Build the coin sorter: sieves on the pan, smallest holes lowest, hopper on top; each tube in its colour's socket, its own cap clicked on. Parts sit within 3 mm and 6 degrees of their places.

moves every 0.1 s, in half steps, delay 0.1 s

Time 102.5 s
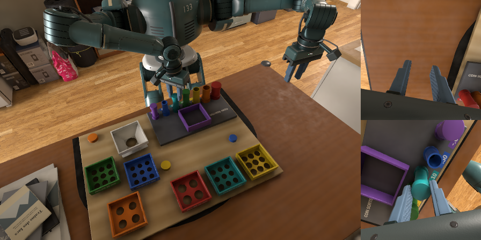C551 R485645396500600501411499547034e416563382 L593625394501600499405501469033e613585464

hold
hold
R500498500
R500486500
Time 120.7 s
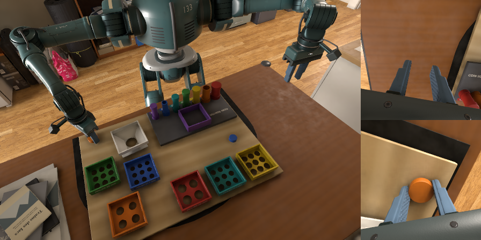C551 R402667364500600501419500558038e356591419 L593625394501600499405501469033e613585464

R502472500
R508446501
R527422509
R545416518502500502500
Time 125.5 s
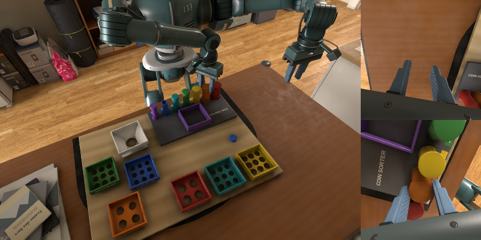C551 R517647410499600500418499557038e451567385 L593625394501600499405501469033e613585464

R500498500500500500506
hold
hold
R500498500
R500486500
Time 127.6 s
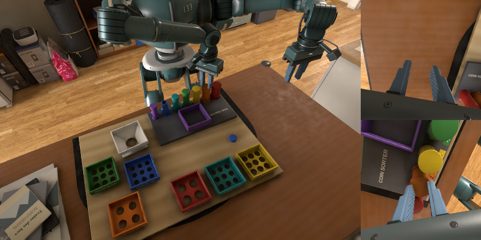C551 R517644410499600500418499557023e450565385 L593625394501600499405501469033e613585464

R502524500e508508499
R500532502
R498536502
R498538502
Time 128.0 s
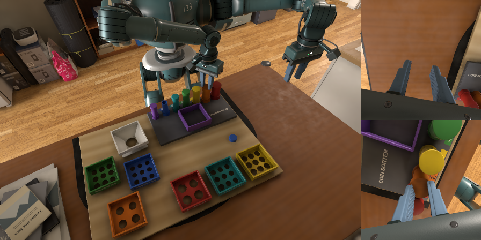C551 R517645410500600500418500558023e451565386 L592625394501600499405501469033e613585464

hold
R498536502
R498518502
R498500502
R500496502
hold
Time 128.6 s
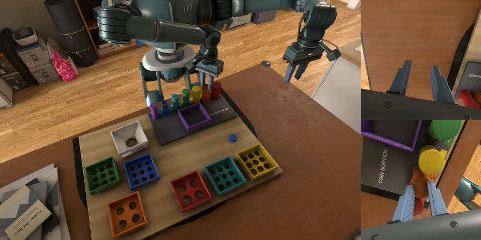C551 R517644410499600500418499557023e451565386 L593625394501600499405501469033e613585464

hold
hold
R504480489502504498515
R510464475502508498500
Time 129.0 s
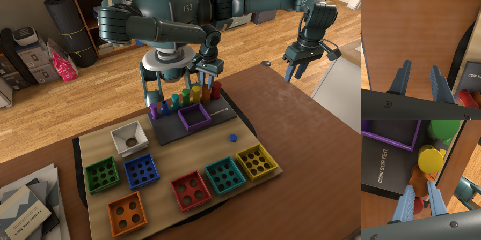C551 R517644410499600501418499557023e450565386 L593625394501600499405501469033e613585464

R523474449505514495500
R535500427509522494500
R540524412510526492500
R540536412510526492500
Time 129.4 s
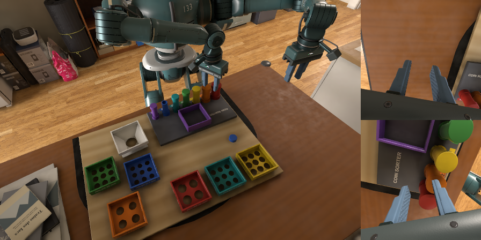C551 R522640399503600506426499567038e449569383 L593625394501600499405501469033e613585464

R539540416508526489500
R539542416506526489500
R542544414506526489500e521544498
R541544416506524489500e528546501
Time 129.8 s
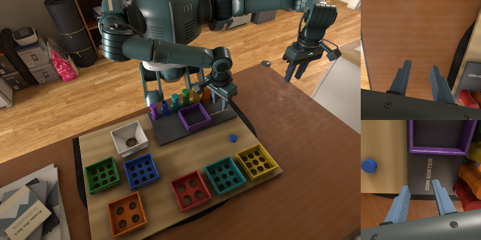C551 R531649381512599510439499580038e452580381 L593625394501600499405501469033e613585464

R541544416506524489500e532554504
R536544421506524491500
R530540436503520492500
R522534455501514492500
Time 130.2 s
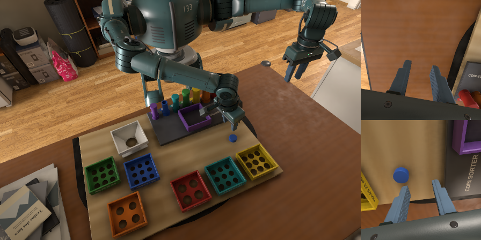C551 R538657366519597513452498588038e457588382 L593625394501600499405501469033e613585464

R512520476
hold
hold
hold
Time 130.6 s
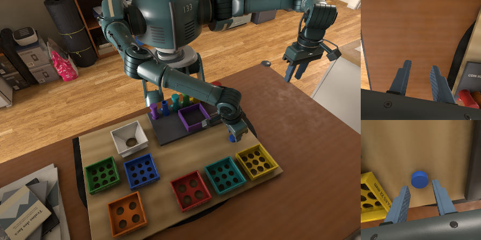C551 R541661360523596512458499591038e461594384 L593625394501600499405501469033e613585464

R500500500500502500500
hold
R502504500
R502510500
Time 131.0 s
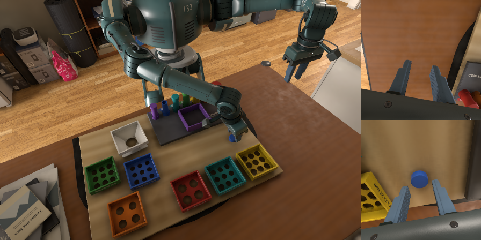C551 R541661360523596512459499591038e461594384 L593625394501600499405501469033e613585464

R502516500
R500518498
R500516500
R500514500
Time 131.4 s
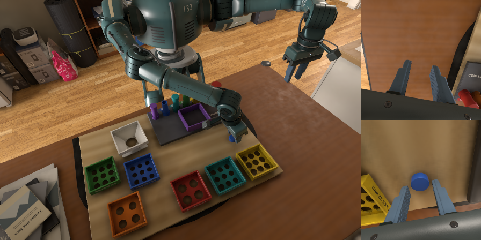C551 R541665360523596512458499591038e461596384 L593625394501600499405501469033e613585464

R500512500
hold
hold
hold
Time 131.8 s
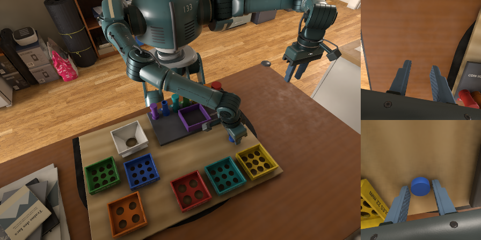C551 R541666360523596512458499591038e462597384 L593625394501600499405501469033e613585464

R500500500500500500462
hold
hold
hold
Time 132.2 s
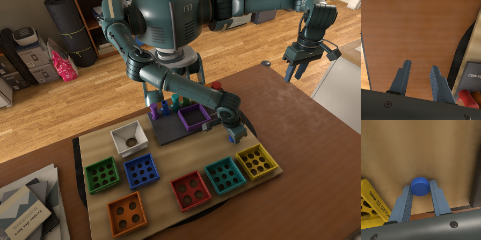C551 R541666360523596512458499591029e462597384 L593625394501600499405501469033e613585464

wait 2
R495486503
R484462507
R463444516501500496500
R436440529503500494500
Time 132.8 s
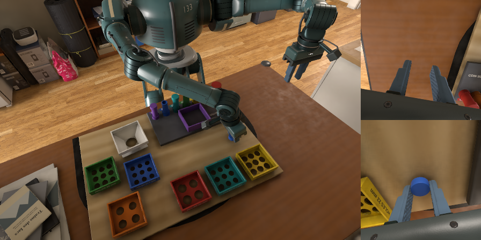C551 R539661361524596512459499591029e456591381 L593625394501600499405501469033e613585464

R414446539505500493500
R404456546505498493500
R398462547505498493500
R398464547505500493500
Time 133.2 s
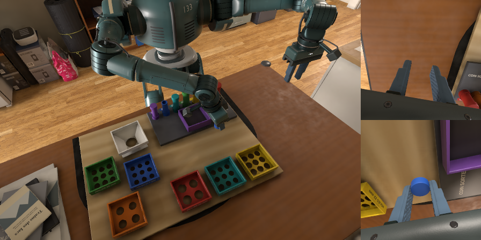C551 R521651369529595513458500591029e431582376 L593625394501600499405501469033e613585464

R398464547505500493500
R398466547505500493500e381472519
R398468547505500493500
R398468547505500493500
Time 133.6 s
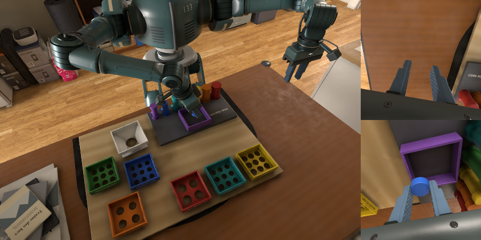C551 R500644378534593516459500591029e406576380 L593625394501600499405501469033e613585464

R398472547505498493500
R398478547505498493500
R411498541
R436522529503500496500
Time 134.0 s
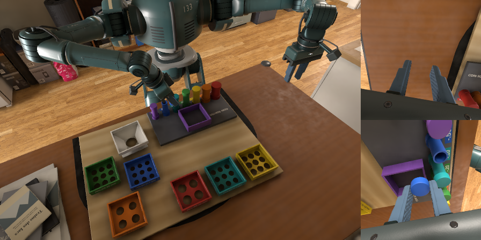C551 R480639388539590519458500591029e383578390 L593625394501600499405501469033e613585464

R462530518
R484520507
hold
hold
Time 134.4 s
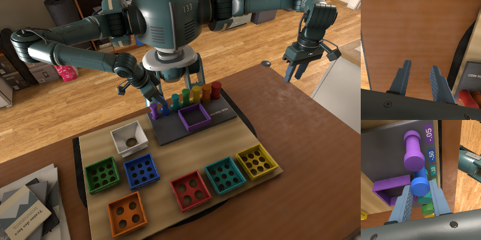C551 R473643391540589519458499591029e378581393 L593625394501600499405501469033e613585464

hold
R506506501
R509514504
R509516504
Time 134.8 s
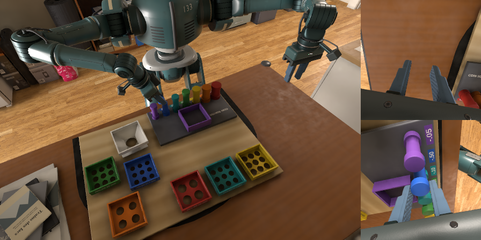C551 R474644391540590519458499591029e379582392 L593625394501600499405501469033e613585464

R508510503
R506504503
R506502503
R504502503500500502500
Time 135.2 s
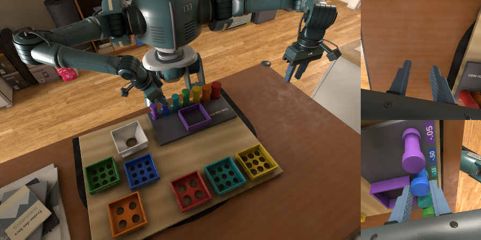C551 R475646392540590519458499591029e380582391 L593625394501600499405501469033e613585464

R504504501497500508500e518484491
R502508500494500513500e529476487
R502508500491500519500
R500510500490500521500
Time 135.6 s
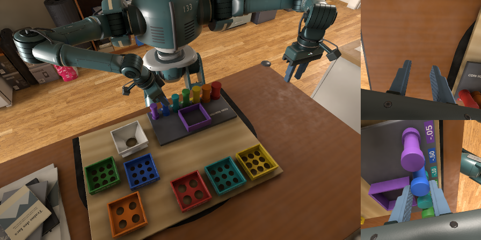C551 R476646392534592517458499591029e385578389 L593625394501600499405501469033e613585464

R498510498490500521500
R498510498494500513500
hold
hold
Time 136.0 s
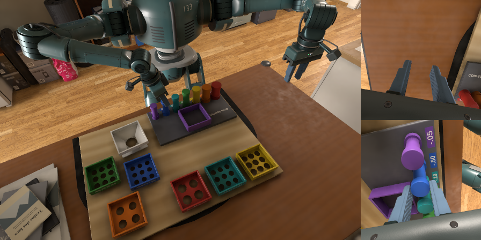C551 R475647392524597512458499591029e390575387 L593625394501600499405501469033e613585464

hold
R500500500500500500510
R500500500500500500506
hold
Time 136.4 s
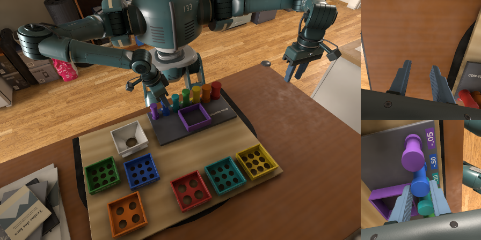C551 R475647392523597512458499591037e390575387 L593625394501600499405501469033e613585464

hold
R500498500500500502500
R498494498494500513500
R496488497487500526500
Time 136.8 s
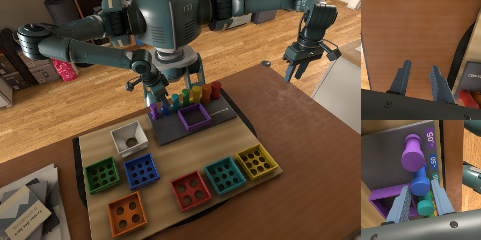C551 R475647392523597512458499591035e390575387 L593625394501600499405501469033e613585464

R496484497484500534500
R496484497486500532500
R496490499490500521500
R498498500497500508500
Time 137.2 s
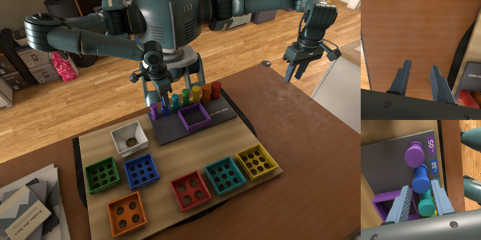C551 R475644392501600501458499591035e404566384 L593625394501600499405501469033e613585464

hold
hold
hold
hold
hold
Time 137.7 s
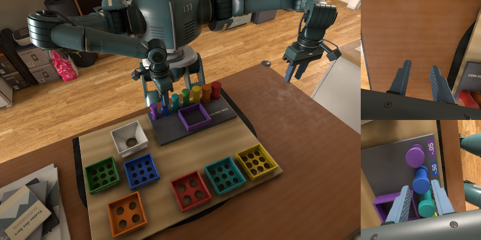C551 R474644392500600501458499591035e404566384 L593625394501600499405501469033e613585464

R502502502
hold
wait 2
R500500500500500500479
hold
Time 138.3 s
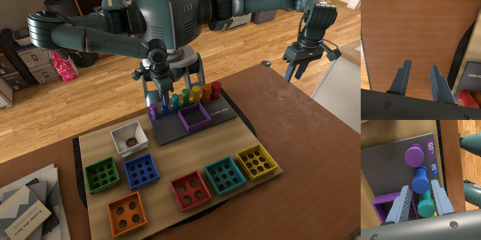C551 R475645392500600501458499591035e404566384 L593625394501600499405501469033e613585464

hold
hold
hold
hold
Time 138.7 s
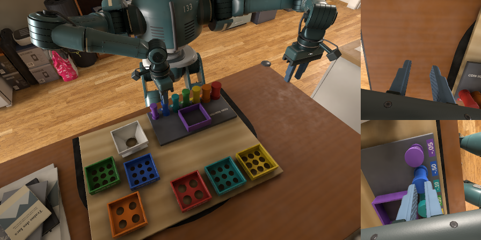C551 R475645392500600501458499591014e404566384 L593625394501600499405501469033e613585464

R498502500
R496510497
R496520497
R498528500
R498536500e509510494
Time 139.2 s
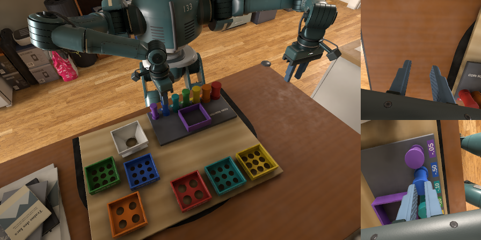C551 R474646392500600500458500591014e404566384 L593625394501600499405501469033e613585464

R498536500
R496538499
hold
R496528499
R498508500
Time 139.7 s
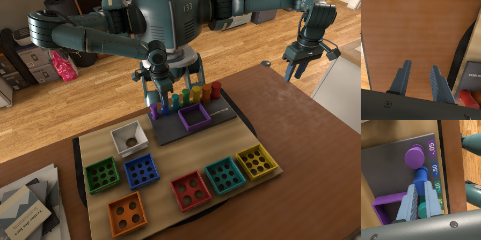C551 R474646392500600500458500591014e404566384 L593625394501600499405501469033e613585464

R498498500
R498496500
hold
hold
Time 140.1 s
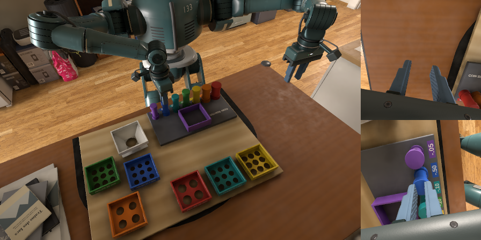C551 R474645392500600501458499591014e404566384 L593625394501600499405501469033e613585464

hold
R495488481500500500540
R491478460500500500540
R483482434500500500540
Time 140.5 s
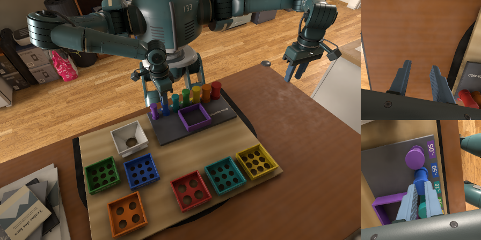C551 R473644389500600501458499591022e402566385 L593625394501600499405501469033e613585464

R477496415500500500540
R473506402500502500540
R471510399500502500540e488516500
R473512402500502500540
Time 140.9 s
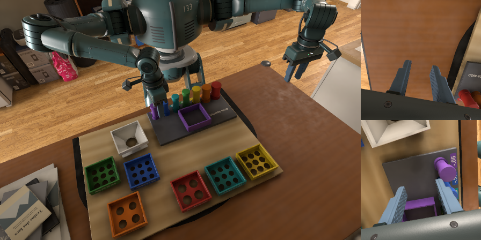C551 R469643372500600501459499591058e397569385 L593625394501600499405501469033e613585464

R473510402498500500540
R473512402498500500538
R473514402
R475514402500502502500
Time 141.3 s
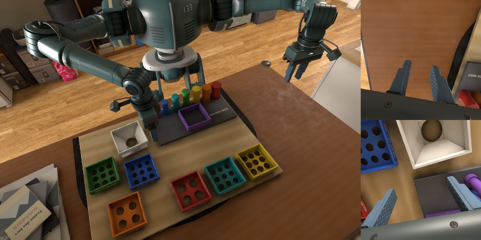C551 R463645351501600501459499591094e398574383 L593625394501600499405501469033e613585464

R475518404
R475532410
R478544419
R486550445e527530487
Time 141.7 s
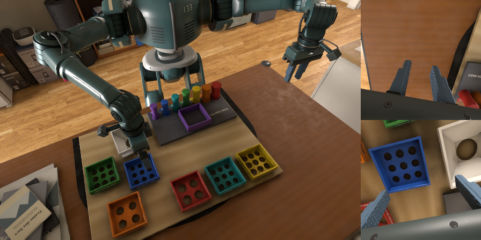C551 R458650332500600502460498592110e404581380 L593625394501600499405501469033e613585464

R493548468e518522493
R498532487
R501512496498502500500
hold
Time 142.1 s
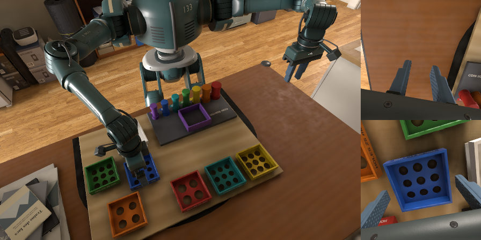C551 R456658326500600502460498592110e407584378 L593625394501600499405501469033e613585464

hold
R500508502
R500516502
R498526502
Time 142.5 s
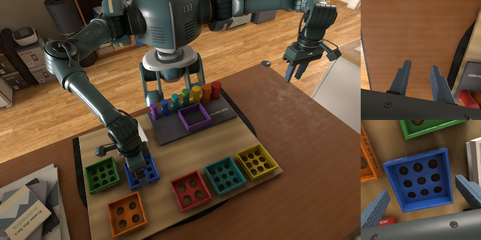C551 R456659326500600501461499592110e407585378 L593625394501600499405501469033e613585464

R500530500
R500528500
R500518500
R500508500
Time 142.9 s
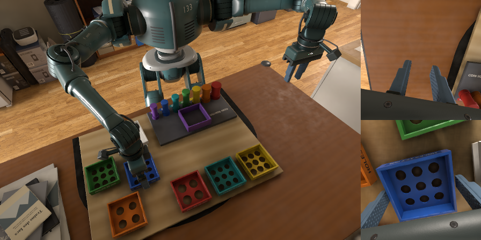C551 R456665326500600501461499592110e407587378 L593625394501600499405501469033e613585464

hold
hold
hold
R500500500500500500460
R500500500500500500460
